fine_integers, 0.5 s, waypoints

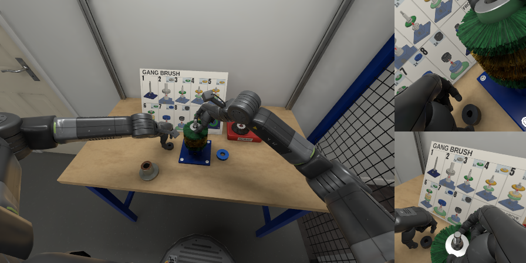R 487 68 171, -14 53 -84, 97 26 0, 23, tips 16 20 124, 15 71 125, 6 45 62, -10 43 56, -22 42 51. L 491 198 49, 0 0 -100, -99 14 0, 30, tips 15 -15 124, 15 -78 125, 7 -44 74, -10 -40 66, -21 -39 59. Base. Head 7 46. Camera 80 12 575, 68 9 -73, 13 -99 0
48679,6812,17090,-16113,-20951,-4775,2334,1600,1997,12425,1491,7150,12527,645,4512,6247,-1043,4275,5568,-2189,4150,5100,49075,19785,4922,20608,-23702,0,3036,1549,-1538,12427,1521,-7787,12508,657,-4361,7417,-963,-4034,6607,-2117,-3911,5945,0,0,0,1267,7993

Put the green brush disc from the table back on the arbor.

48631,6765,17948,-16178,-20917,-4767,3215,1579,1232,12447,1484,7922,12550,647,4464,6443,-1054,4238,5750,-2108,4061,5183,49081,19791,4921,20615,-23705,-9,3053,1556,-1557,12425,1524,-7828,12510,659,-4362,7427,-965,-4034,6560,-2095,-3913,5946,11,-10,-2,1261,7984
